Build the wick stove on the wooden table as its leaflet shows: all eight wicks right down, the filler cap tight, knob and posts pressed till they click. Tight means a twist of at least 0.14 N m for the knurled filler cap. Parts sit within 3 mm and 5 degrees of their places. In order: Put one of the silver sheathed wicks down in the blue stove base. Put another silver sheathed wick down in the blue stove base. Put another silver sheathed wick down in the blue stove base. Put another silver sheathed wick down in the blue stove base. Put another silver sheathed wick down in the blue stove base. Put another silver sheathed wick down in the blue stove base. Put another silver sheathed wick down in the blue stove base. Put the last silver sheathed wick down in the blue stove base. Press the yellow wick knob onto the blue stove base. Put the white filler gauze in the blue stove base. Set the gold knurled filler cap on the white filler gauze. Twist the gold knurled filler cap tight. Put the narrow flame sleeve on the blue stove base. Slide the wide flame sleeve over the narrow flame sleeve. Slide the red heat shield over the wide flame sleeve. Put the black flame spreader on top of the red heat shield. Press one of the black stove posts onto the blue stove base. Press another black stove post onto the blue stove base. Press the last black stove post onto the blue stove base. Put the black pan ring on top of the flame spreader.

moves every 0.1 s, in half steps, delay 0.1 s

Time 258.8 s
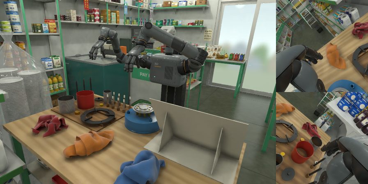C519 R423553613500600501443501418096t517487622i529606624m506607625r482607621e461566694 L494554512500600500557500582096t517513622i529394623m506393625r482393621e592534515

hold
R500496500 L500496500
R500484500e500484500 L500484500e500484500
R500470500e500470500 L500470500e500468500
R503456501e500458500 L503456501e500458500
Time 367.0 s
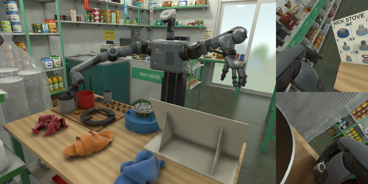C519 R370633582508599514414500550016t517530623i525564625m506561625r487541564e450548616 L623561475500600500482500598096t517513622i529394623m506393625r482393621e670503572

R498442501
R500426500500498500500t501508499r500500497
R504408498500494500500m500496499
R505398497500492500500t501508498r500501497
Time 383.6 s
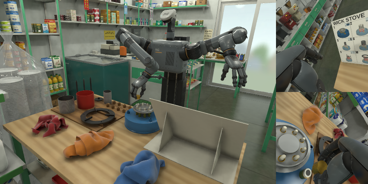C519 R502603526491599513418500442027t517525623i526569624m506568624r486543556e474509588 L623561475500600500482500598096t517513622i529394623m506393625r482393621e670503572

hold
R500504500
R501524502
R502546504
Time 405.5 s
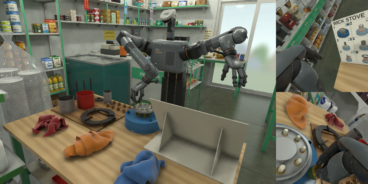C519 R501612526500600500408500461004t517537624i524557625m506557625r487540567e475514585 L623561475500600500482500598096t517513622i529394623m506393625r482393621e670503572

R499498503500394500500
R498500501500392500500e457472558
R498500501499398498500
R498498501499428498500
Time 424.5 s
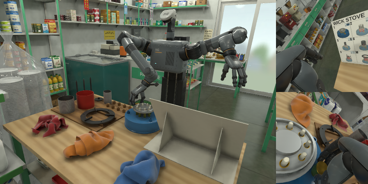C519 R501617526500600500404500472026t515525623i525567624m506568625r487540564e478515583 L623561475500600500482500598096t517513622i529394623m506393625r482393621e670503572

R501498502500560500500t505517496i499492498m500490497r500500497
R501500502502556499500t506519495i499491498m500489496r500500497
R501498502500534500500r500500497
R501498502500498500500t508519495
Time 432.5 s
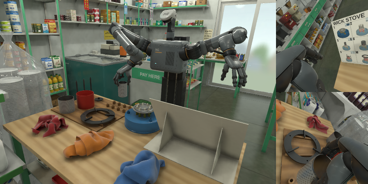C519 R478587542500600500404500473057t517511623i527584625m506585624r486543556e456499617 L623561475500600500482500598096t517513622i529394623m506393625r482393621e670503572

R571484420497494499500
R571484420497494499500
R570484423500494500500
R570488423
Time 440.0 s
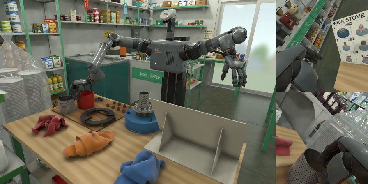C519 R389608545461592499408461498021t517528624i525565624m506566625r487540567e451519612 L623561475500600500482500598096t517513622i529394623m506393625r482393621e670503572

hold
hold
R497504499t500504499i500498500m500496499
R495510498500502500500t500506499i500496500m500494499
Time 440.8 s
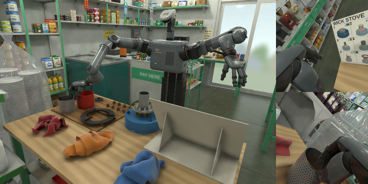C519 R387612544461592500408461499010t517534624i525561625m506560624r487540567e451522610 L623561475500600500482500598096t517513622i529394623m506393625r482393621e670503572

R500522500t500504500i500495500m500496500
R500514500t500504500i500495500m500496500
Ri500495500m500501500
Rt501507498i500497499m500497499
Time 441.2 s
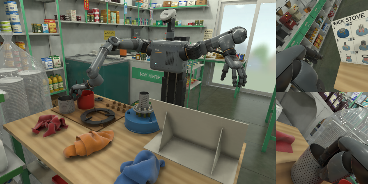C519 R387617544460592499408460499002t517537624i524556625m506556625r487540567e452526609 L623561475500600500482500598096t517513622i529394623m506393625r482393621e670503572

Rt502521491i499490495m500490494r500500498
Rt505533483i499484492m500483491r500500497
Rt505535480i499482490m500482489
Ri498481491r500500497
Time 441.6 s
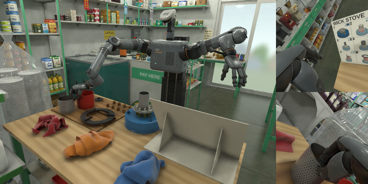C519 R387617544461592499408461499000t517541623i524555624m506555624r487540565e452526609 L623561475500600500482500598096t517513622i529394623m506393625r482393621e670503572

Rr500500497
Rt506532482m500482490r500500497
Ri498480490r500500497
R501496502
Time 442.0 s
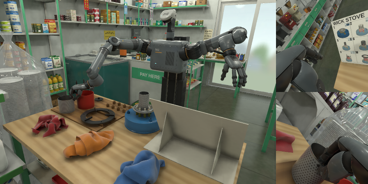C519 R387617544461592499408461499000t517542622i524555624m506555624r487540562e452526609 L623561475500600500482500598096t517513622i529394623m506393625r482393621e670503572

Rm500481489r500501497
R500498500
hold
Rr500501499
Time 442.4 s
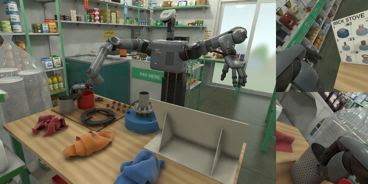C519 R387617544461592499408461499000t517542622i524555624m506555624r487541558e452525609 L623561475500600500482500598096t517513622i529394623m506393625r482393621e670503572

R500490500
R500472500
R503450501t505532482r500501499
R504432500501498502500
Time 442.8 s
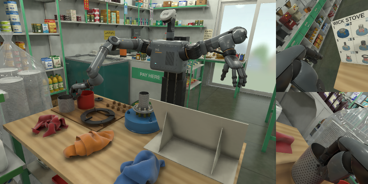C519 R387614544461592499408461499000t517542622i524555624m506555624r487542557e452524610 L623561475500600500482500598096t517513622i529394623m506393625r482393621e670503572

R508418498501496502500
R518406496500496500500
R530402493500496500500
R541406489500496500500
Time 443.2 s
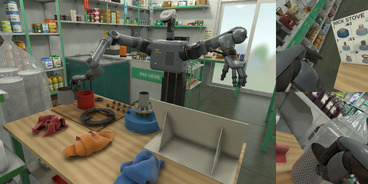C519 R389597544460592498408460497000t517542622i524555624m506555624r486543556e451513616 L623561475500600500482500598096t517513622i529394623m506393625r482393621e670503572

R555416485500494500500
R568426481
R580440478501496502500
R590456475501496502500
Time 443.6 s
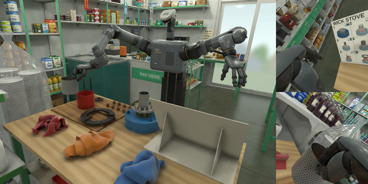C519 R401578541460592497408460494000t517542622i524555624m506555624r486543556e453502621 L623561475500600500482500598096t517513622i529394623m506393625r482393621e670503572

R596470474502496499500e524470480
R598480474502496499500
R600484473500496500500
R600486473500496500500
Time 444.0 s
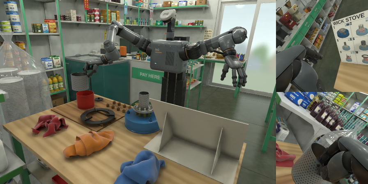C519 R421571535460592496409460490000t517542622i524555624m506555624r486543556e458495618 L623561475500600500482500598096t517513622i529394623m506393625r482393621e670503572

R600488473500494500500
R601486474500494500500
R601486474500496500500
R598486474502496499500
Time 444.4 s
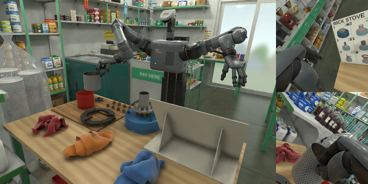C519 R444568529461592494409460487000t517542622i524555624m506555624r486543556e463493611 L623561475500600500482500598096t517513622i529394623m506393625r482393621e670503572

R598486474502496499500
R600486473500496500500
R599486475500494500500
R599486475500494500500
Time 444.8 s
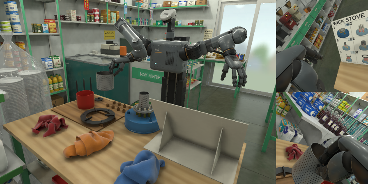C519 R466565523461592493410460484000t517542622i524555624m506555624r486543556e472491601 L623561475500600500482500598096t517513622i529394623m506393625r482393621e670503572

R599486475500496500500
R598486474500496500500
R600486473500494500500
R601486474
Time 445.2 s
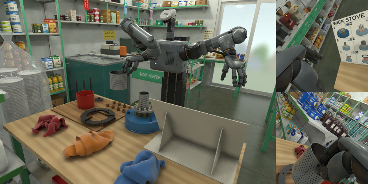C519 R488562517461592492410460481000t517542622i524555624m506555624r486543556e483491592 L623561475500600500482500598096t517513622i529394623m506393625r482393621e670503572

R599488475500496500500
R596490474500494500500
R589496478e572504475
R577502481498496501500e568504481
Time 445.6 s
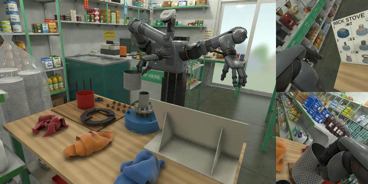C519 R510559511461592491411460477000t517542622i524555624m506555624r486543556e497493584 L623561475500600500482500598096t517513622i529394623m506393625r482393621e670503572

R559510485498496501500
R538520491
R518536496t505531483i498480490m500481488e508528485
R505554497499498498500
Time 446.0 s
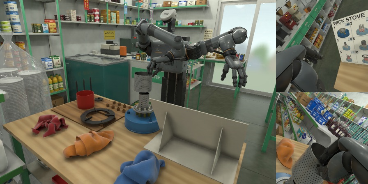C519 R523561507461592490412460476000t517542622i524555624m506555624r486543556e509496580 L624561475500600500482500598096t517513622i529394623m506393625r482393621e670503572

R500566500
R500568500
R503558501
R501542502e497532488
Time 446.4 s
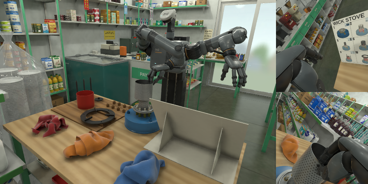C519 R524575507462592489412461475000t517542622i524555624m506555624r486543556e510504576 L623561475500600500482500598096t517513622i529394623m506393625r482393621e670503572

R499526503
R498510501
hold
hold
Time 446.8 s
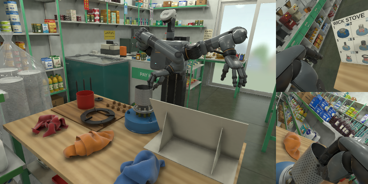C519 R524582507462592489412460475000t517542622i524555624m506555624r486543556e509508574 L623561475500600500482500598096t517513622i529394623m506393625r482393621e670503572

hold
R504516500502500499500
R508532498504500498500
R506532499
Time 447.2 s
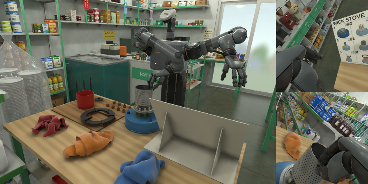C519 R524583507462592490411461475000t517542622i524555624m506555624r486543556e510509574 L623561475500600500482500598096t517513622i529394623m506393625r482393621e670503572

R503524501
R501514502
R499510503
R498510501
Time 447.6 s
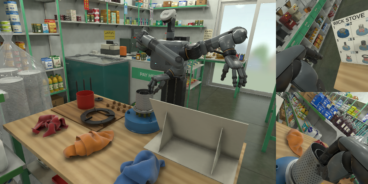C519 R525589507463592491411462474000t517542622i524555624m506555624r486543556e511513573 L623561475500600500482500598096t517513622i529394623m506393625r482393621e670503572

R500510500e492516497
R500506500
hold
hold
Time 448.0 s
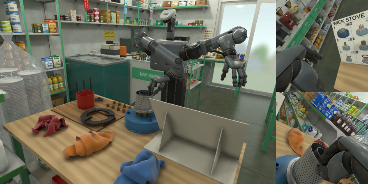C519 R525591507463592491411462474000t517542622i524555624m506555624r486543556e510515572 L623561475500600500482500598096t517513622i529394623m506393625r482393621e670503572

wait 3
R500500500
hold
hold
Rt499496499i500499500m500499500
Rt498487499i500499500
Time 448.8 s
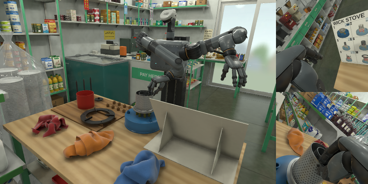C519 R525591507463592491411462474000t517541622i524555624m506555624r486543556e510515572 L623561475500600500482500598096t517513622i529394623m506393625r482393621e670503572

Rt498489498i500499500
Rt498487498
R500502500t499494500i500501500m500501500
Rt500500502i500501500
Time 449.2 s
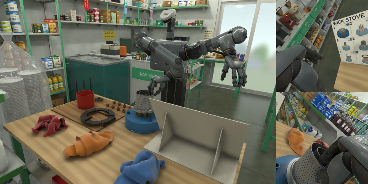C519 R525591507463592491411461474010t515528620i524554624m506554624r486543556e510515572 L623561475500600500482500598096t517513622i529394623m506393625r482393621e670503572

Rt500504502
Rt501505501i500499500
hold
Rm500499500
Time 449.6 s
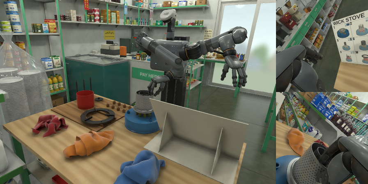C519 R525591507463592491411461474008t515531622i524555625m506555624r486543556e510515572 L623561475500600500482500598096t517513622i529394623m506393625r482393621e670503572

hold
hold
R501486502
R500470500
R500460500
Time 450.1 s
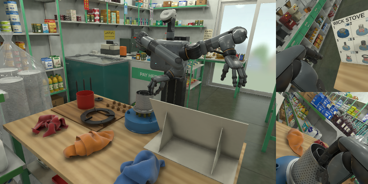C519 R525589507463592491411461474007t515531622i524555625m506554624r486543556e510515573 L623561475500600500482500598096t517513622i529394623m506393625r482393621e670503572

R501462502
R500474500t500499501
Rt499498501
hold
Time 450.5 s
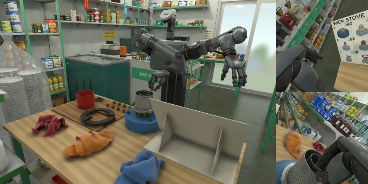C519 R525582507463592490411462474007t515531623i524554625m506554624r486543556e509510574 L623561475500600500482500598096t517513622i529394623m506393625r482393621e670503572

hold
R488492508t502502500i501507500m500508500r500498507
R475484516t502498500i501511500m500511500
R455486526499502498500r500499506
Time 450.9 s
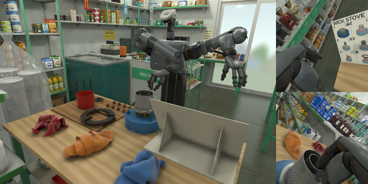C519 R524581508463592491411461474011t515530623i524557624m506558624r487541560e508509574 L623561475500600500482500598096t517513622i529394623m506393625r482393621e670503572

R439496535r500499505
R423506543500502500500
R415512549501502502500
R413514550501502502500
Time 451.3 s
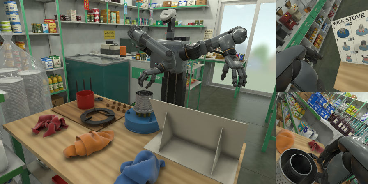C519 R509581516463592490411462475020t516528623i525565625m506565624r487540566e496504579 L623561475500600500482500598096t517513622i529394623m506393625r482393621e670503572

R411516551501504502500
R412518553
R412520553500502500500
R413522550500504500500
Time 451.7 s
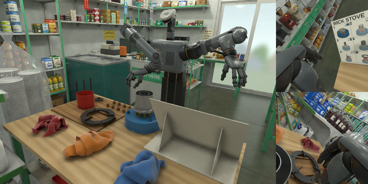C519 R490585528462592491411461477021t516528623i525565625m506565624r487540566e481500587 L623561475500600500482500598096t517513622i529394623m506393625r482393621e670503572

R413524550
R413524550501502502500
R413522550499502503500
R414522552
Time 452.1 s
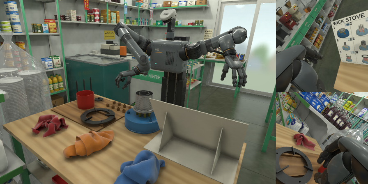C519 R470591539462592492411461478021t516528623i525565625m506565624r487540566e469499597 L623561475500600500482500598096t517513622i529394623m506393625r482393621e670503572

R414524552500504500500
R411524551
R413524550
R414524552501502502500
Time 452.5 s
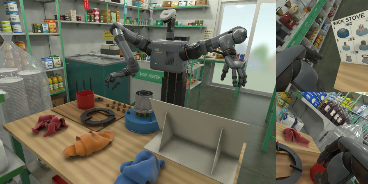C519 R451596550462592492410461480021t516528623i525565625m506565624r487540566e460499609 L623561475500600500482500598096t517513622i529394623m506393625r482393621e670503572

R414524552499504503500
R413522550
R417522548e473516564
R427518543500502500500e473524564
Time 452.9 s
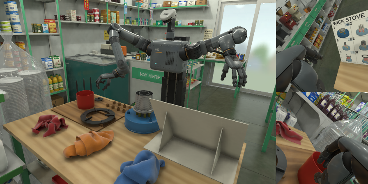C519 R432601562461592492410460482021t516528623i525565625m506565624r487540566e453500622 L623561475500600500482500598096t517513622i529394623m506393625r482393621e670503572

R439516535e476526558
R455512526498502501500e483526543
R469508519e490516531
R486502509e497506512
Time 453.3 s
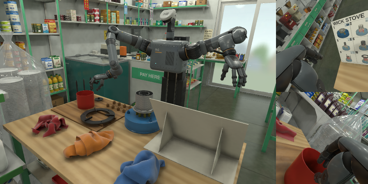C519 R420605569461592493410460483021t516528623i525565625m506565624r487540566e448506634 L623561475500600500482500598096t517513622i529394623m506393625r482393621e670503572

R496500502e499502503
hold
hold
R500504500t500502500i500497500m500498500
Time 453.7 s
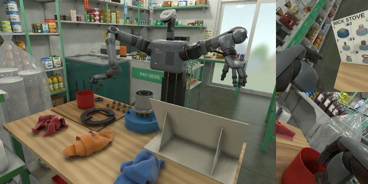C519 R419605570461592492410460483021t516528623i525565625m506565624r487540566e448506636 L623561475500600500482500598096t517513622i529394623m506393625r482393621e670503572

R499510498t500504500i500495500m500496500
R499516498
R499522498t500504500i500495500m500496500
R500528500t500503500i500495500m500496500
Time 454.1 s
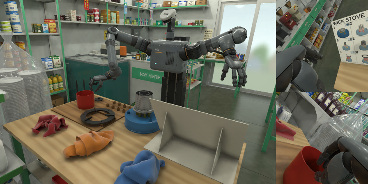C519 R418608569461592492410460483013t516531623i525561625m506561624r487540566e448508635 L623561475500600500482500598096t517513622i529394623m506393625r482393621e670503572

R500532500t500503500i500495500m500496500
R500524500t500503500i499495500m500496500
R500514500t500503500m500496500
Rt500504500i500500499m500501500
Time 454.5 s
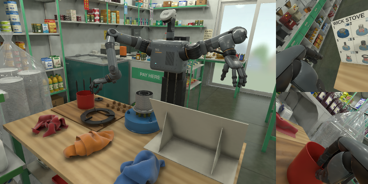C519 R418614569460592492410460483005t517535623i524556625m506557624r487540566e447511631 L623561475500600500482500598096t517513622i529394623m506393625r482393621e670503572

R503502501t500504500
Rt500504500i500501500
Rt500504500i500501500
hold
Rt502512495i499493497m500493497r500501499
